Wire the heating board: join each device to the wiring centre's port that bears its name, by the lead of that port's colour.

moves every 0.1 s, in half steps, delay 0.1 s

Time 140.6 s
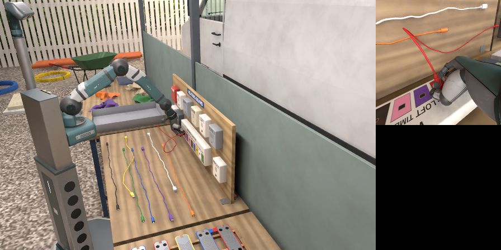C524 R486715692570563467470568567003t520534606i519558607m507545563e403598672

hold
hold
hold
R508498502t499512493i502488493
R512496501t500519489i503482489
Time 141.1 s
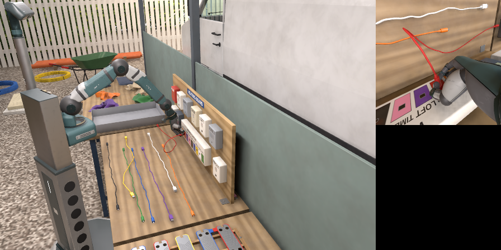C524 R486716692571563467470568567003t520534606i519558607m507545563e403598672

R514496501t500520488i503481488
R516496503500500498500t500521487i502480487
R520496504i503479487
R520496504i504479486
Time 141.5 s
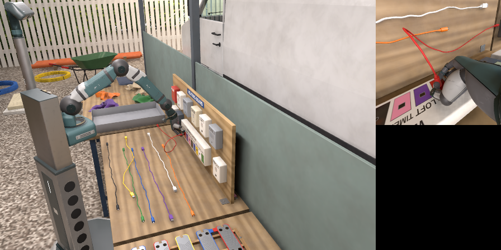C524 R487715693571563467470568567002t519535606i519558607m507545563e404598672

hold
hold
hold
hold
R510496500
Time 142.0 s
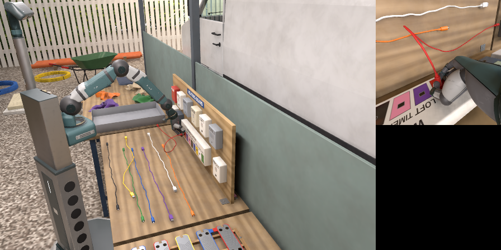C524 R488715693571563467470568567001t520535605i519559608m507545563e404599672

R502498498
R498498500
R494500499
hold
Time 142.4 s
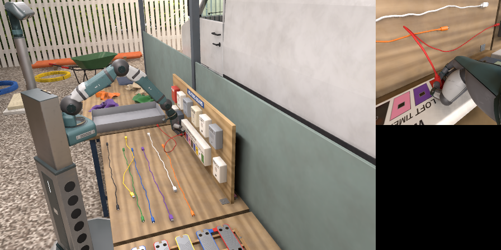C524 R488715693571562467471568567001t519535606i518559608m507545563e404598672

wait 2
R496498499t501511494i502488493
R496496499t500501500i500499500
Rt500498500i500502500
R496494499t500495501i500504500
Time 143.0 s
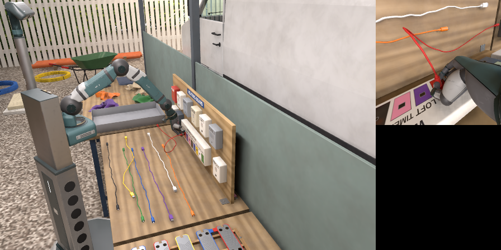C524 R487715692571562467471568567003t518534606i518560609m507545563e403597672

R491482496t499490501i499509499m500499503
R483466494500502500500t499492501i499509499m500500506
R475444491502504498500t499495500i499507498m500500506
R469430483502506498500m500500506
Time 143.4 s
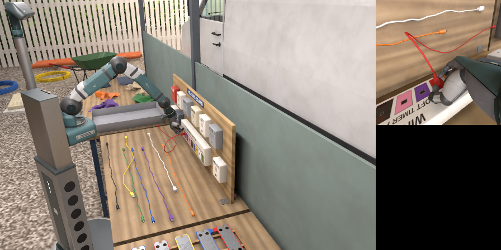C524 R484708691571562467472568568016t518526607i517569608m507544568e399591670

R466430468505512497500t500500499i500499499m500499505
R467442454509520494500i500497501m500499505
R476480442512526492500i500497501
R486518434512530492500
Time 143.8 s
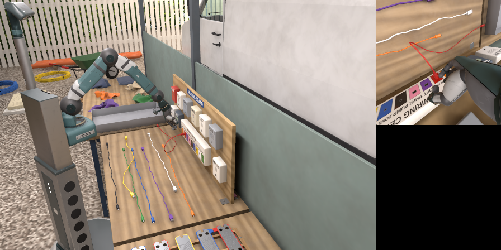C524 R478697684569562463482565574015t518526606i517569608m507543573e392581666

R490544430512532492500
R489554428512532492500
R481554426512532492500
R472550422512532492500
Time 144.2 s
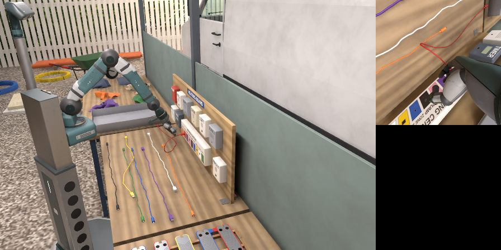C524 R474706669563562453503558581015t518526606i517568608m507543574e394582661

R464542421512532490500
R456534419512530492500
R450522420510530492500
R444512418510530492500
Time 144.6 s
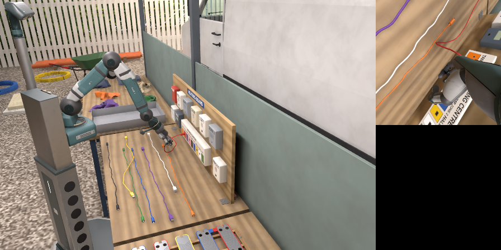C524 R465715650554563444528549583015t518526606i517568608m507543574e397584653

R442504418509530494500
R447502423507528495500
R468502450505518497500
R488500479
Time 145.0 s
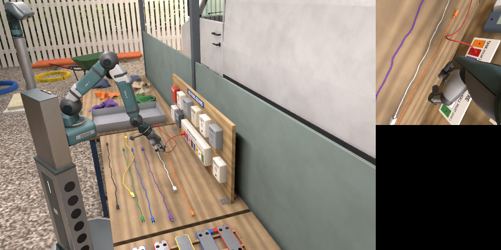C524 R454716637546565439544543579015t518526606i517568608m507543574e396582647

hold
hold
hold
hold
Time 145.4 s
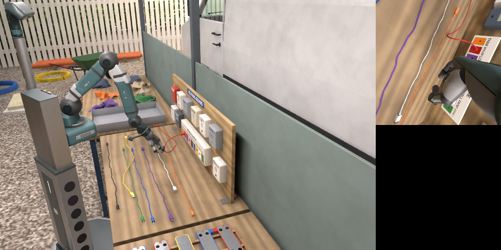C524 R454716636545565439545543578015t518526606i517568608m507543574e396582645

B500500505
B500500519
R500500502 B500500538
B500500551
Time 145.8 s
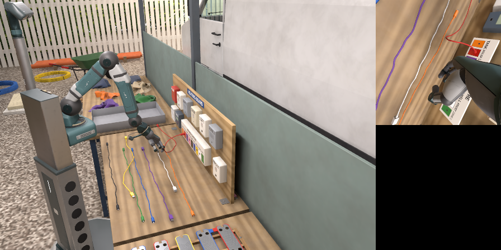C524 R454716642549565441541543581015t518526606i517568608m507543574e395582649

R500500502 B500500553
B500500544
B500500528
hold
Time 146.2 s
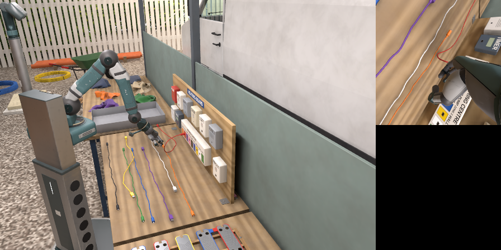C524 R452716659556565448530543585015t518526606i517568608m507543574e393582658

R500500498 B496500505
B489500509
B481500516
B475500519
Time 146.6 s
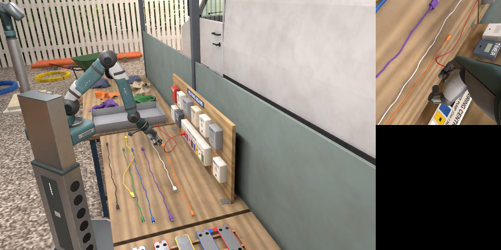C524 R449716660557565450527543586015t518526606i517568608m507543574e391582658

B469500524
R500500502 B463500529
B458499536
B453499543
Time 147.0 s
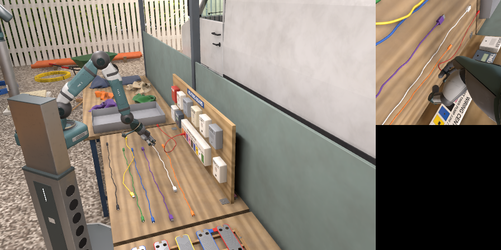C524 R440716660562565455519543588015t518526606i517568608m507543574e383582652

B447498548
B442498553
B439498558
B436497562
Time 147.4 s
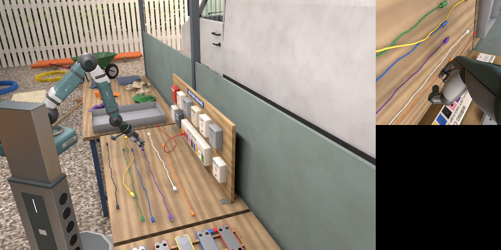C524 R424716657568565465506543590015t518526606i517568608m507543574e370582642

R500500502 B432497567
B429496570
B428496572
B427495573
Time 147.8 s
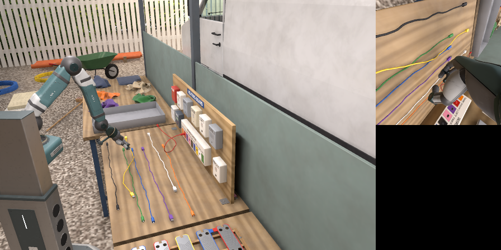C524 R404716650574565480487543590015t518526606i517568608m507543574e355582625

B426495573
B425495574
B425495573
B426495572
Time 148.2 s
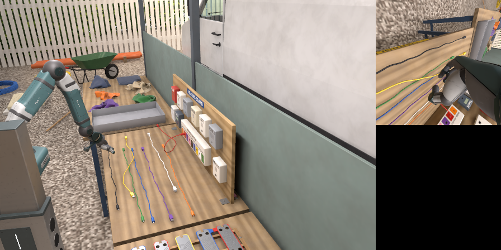C524 R385716639576565496468543585015t518526606i517568608m507543574e342582603

B428495571
B431495568
B433496565
B436496562
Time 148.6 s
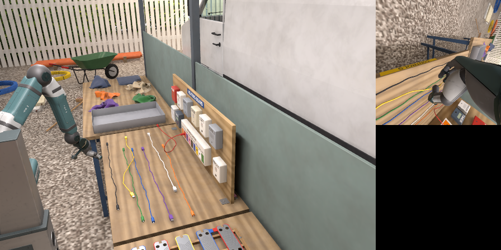C524 R369716624575565512451543576015t518526606i517568608m507543574e334582580

B440496559
R500500502 B444496555
B448497548
B453497543
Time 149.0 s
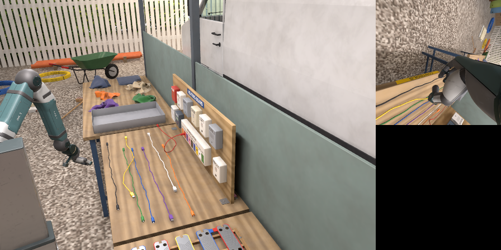C524 R357716608572565526437543565015t518526606i517568608m507543574e332582555

B459498538
B465498532
B471499525
R502500500 B477499518
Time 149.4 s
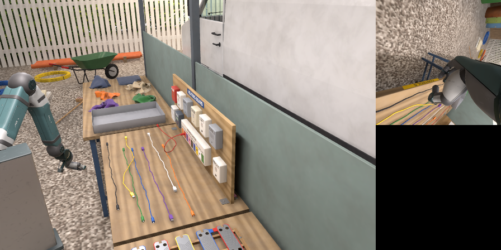C524 R352716599569565534431543559015t518526606i517568608m507543574e332582545

B484499512
B490499508
R500502502
B503499499
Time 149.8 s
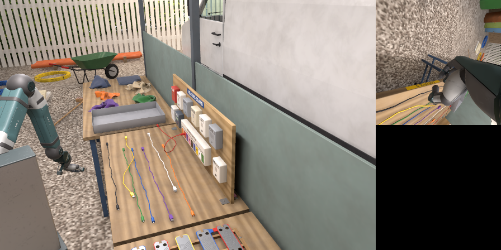C524 R352716595568565536429543556015t518526606i517568608m507543574e334582539

B509499496
B515499495
B521499494
B526500492
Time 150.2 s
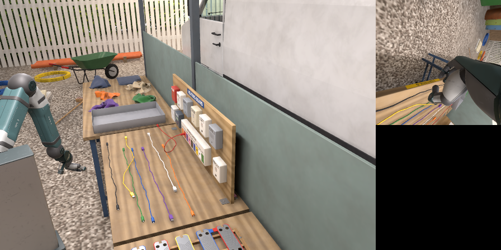C524 R354716598569565534431543559015t518526606i517568608m507543574e334582542

B531500489
B537500484
B542499479
B547499477
